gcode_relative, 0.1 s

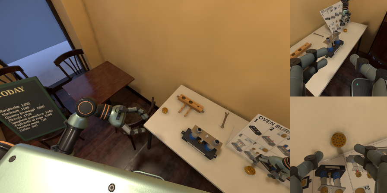R 338 -611 117, 0 0 -100, 74 68 0, 57, tips 0 -38 146, 12 36 146, -12 36 146. L 333 71 402, 11 -88 -46, -99 -7 -11, 42, tips 0 30 146, 12 -29 147, -12 -29 147. Base. Head 12 53. Camera 123 14 884, 59 13 -80, 22 -98 0

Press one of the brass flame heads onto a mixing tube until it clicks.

T1 G91 G1 X-1.1 Y0.0 Z-13.0 A0.0 B0.0 C0.0 S57.5
T2 G91 G1 X0.6 Y0.0 Z-0.2 A0.0 B0.0 C0.0 S42.0
